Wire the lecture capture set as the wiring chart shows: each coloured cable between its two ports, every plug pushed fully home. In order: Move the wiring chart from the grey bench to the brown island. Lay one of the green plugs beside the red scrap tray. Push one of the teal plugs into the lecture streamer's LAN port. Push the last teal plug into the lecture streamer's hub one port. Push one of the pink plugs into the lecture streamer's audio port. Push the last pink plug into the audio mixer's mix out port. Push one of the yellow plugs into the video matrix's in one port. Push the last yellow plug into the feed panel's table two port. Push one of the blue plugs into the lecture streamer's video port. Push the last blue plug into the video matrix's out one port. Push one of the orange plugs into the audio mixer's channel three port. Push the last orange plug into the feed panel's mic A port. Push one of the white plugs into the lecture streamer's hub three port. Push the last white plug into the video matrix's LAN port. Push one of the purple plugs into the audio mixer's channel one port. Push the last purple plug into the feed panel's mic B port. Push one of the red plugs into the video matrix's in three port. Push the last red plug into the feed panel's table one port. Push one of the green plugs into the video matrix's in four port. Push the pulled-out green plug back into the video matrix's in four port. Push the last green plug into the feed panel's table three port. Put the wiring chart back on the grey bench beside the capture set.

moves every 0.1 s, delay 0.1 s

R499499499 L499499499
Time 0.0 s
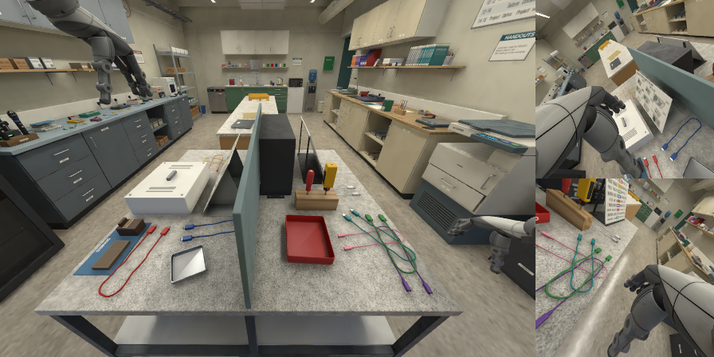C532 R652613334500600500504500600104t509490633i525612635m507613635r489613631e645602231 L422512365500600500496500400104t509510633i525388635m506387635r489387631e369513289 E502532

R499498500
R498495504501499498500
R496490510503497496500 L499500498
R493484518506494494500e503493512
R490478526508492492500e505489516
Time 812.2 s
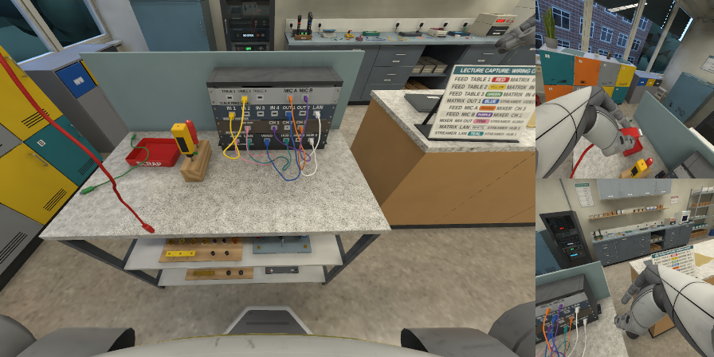C548 R608517346448576538559500581012t515531634i517571635m507547580r489543571e650519235 L426497331514561578598500483008t515469635i517438636m507452567r489454560e367487260 E500548

L506498502500506500500
L513496507499512500500
L516496509499515500500t504481495i503519492
L517497509499516500500t505478494i504522491
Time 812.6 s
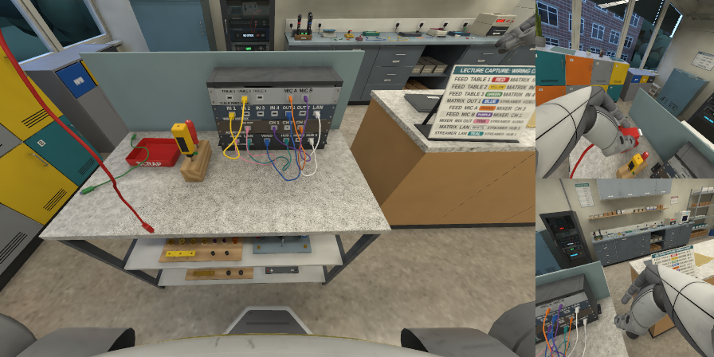C548 R608517346448576538559500581012t515531634i517571635m507547580r489543571e650519235 L431496334523562574595500470008t515469635i517439636m507452567r489453560e367488261 E500548

L517498509499516501500t505475492i505525489
L518498510499517501500t505471490i505527487
L524497513499522500500t506468488i505530484
L529496517499527500500t506465487i507533483
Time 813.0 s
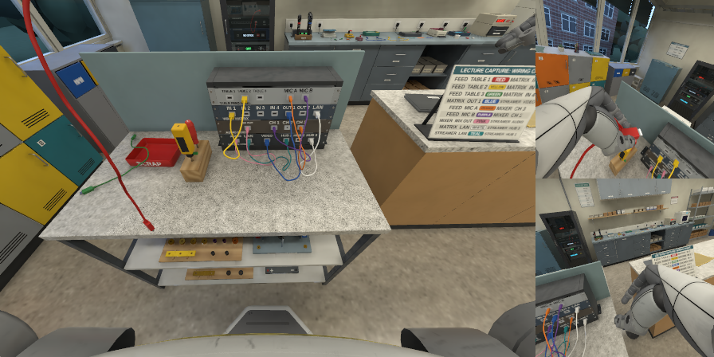C548 R608517346448576538559500581012t515531634i517571635m507547580r489543571e650519235 L441496338540565565585501447007t515469635i517439636m507452567r489453560e366490262 E500548

L526496516499525500500t506465486
L520497512499520500500t506465486i507532483e499504504
L518497510500517500500t506465486
L518501509500516500500
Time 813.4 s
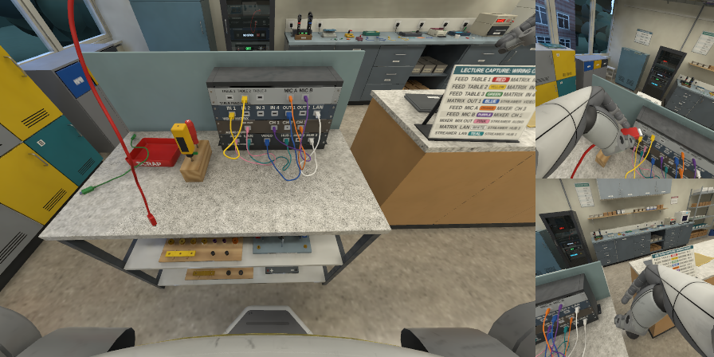C548 R608517346448576538559500581012t515531634i517571635m507547580r489543571e650519235 L450495343555566550567500426007t515469635i517439636m507452567r489453560e366492264 E500548

L518519510500516500500
L519538510500515500500
L519553506500509500500
L522559501e502503513
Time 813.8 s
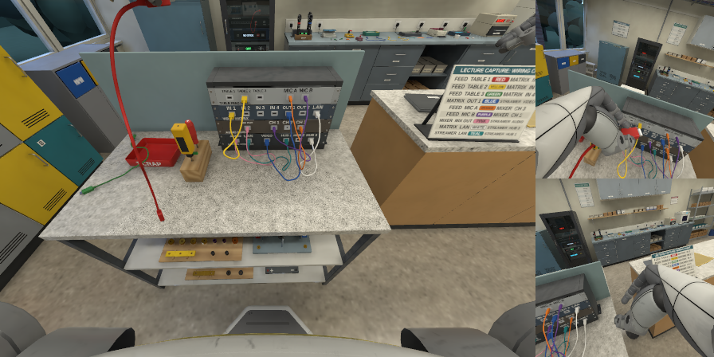C548 R608517346448576538559500581012t515531634i517571635m507547580r489543571e650519235 L459505347564567537550500414007t515469635i517439636m507452567r489453560e365495268 E500548

L535554498500501499500e515491524
L549546498
L557539499t506466486
L560535500t506466486
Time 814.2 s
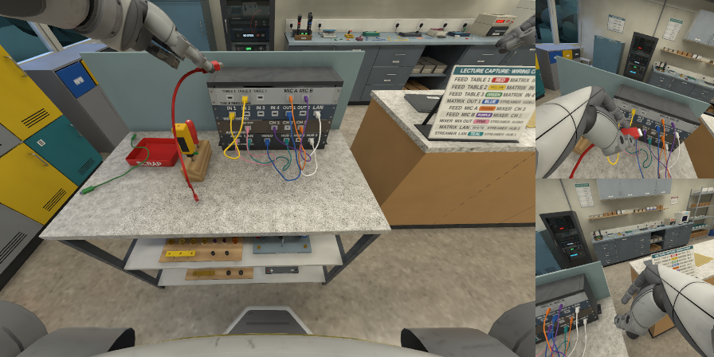C548 R608517346448576538559500581012t515531634i517571635m507547580r489543571e651519235 L475527347565567536549500413007t515469635i517439636m507452567r489453560e371492278 E500548

L559534500t506466486e561480554
R498500500 L558535500t506466487e567485552
R494505506 L557536499t506466487e571492549
R490513514499498502500 L557536500500499500500t506466487e575500546
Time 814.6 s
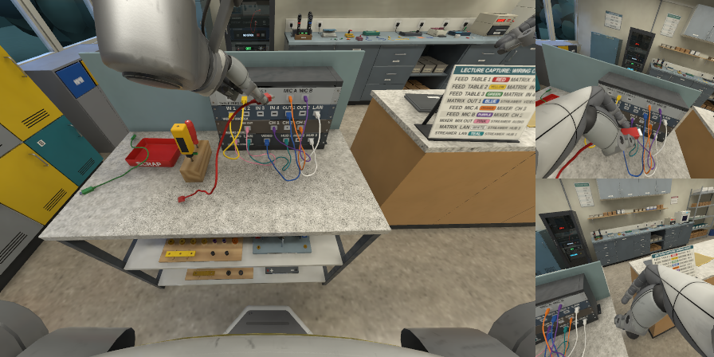C548 R607519348448576538559500581012t515531634i517571635m507547580r489543571e650518235 L503544347565567536549500413007t515468635i517439636m507452567r489453560e402484304 E500548

R488530521496493506500 L555538503500493500500t506466486e586505543
R488546525493489511500 L549540507500485500500t506466486e594511537
R490555526492487513500 L528543516501475500500t506466486
R489557526491487514500 L503544525501468500500t506466486
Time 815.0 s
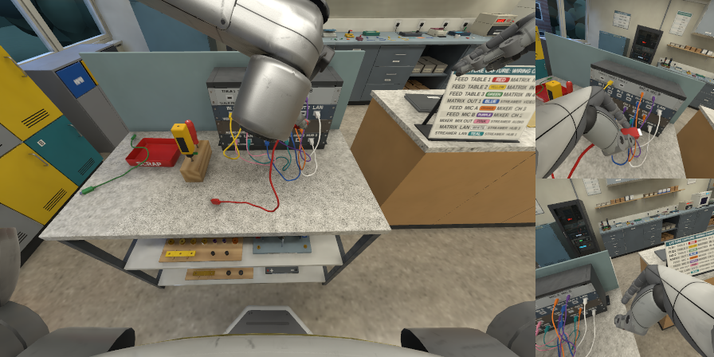C548 R602532356436573526549512587012t515531634i517571635m507547580r489543571e650517240 L522559350559567545561499421007t515468635i517439636m507452567r489454560e429486316 E500548

R488558526490487513500 L479540531501465500500t505466487
R486558526490488512500 L465536533500465500500t505466487
R486559526489488511500 L461533537500464500500t505466487
R488559525488489511500 L465531541500465500500t505466486
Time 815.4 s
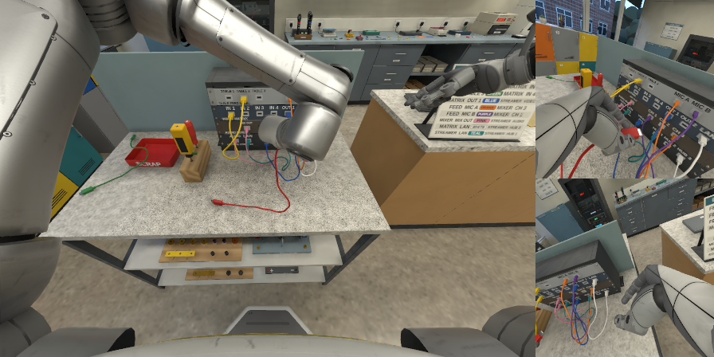C548 R597556366422562502528532591012t515531634i517571635m507547580r489543571e648515253 L512575364531567567591499458007t515468635i517439636m507452567r489454560e449498325 E500548

R489560525487489510500 L472528548500468501500t505466486
R489559525487490509500 L478524553500474501500t505466486
R488553522489491507500e485537555 L481517555500485500500t505466487
R488545519491492505500e486543545 L482510554t505466487
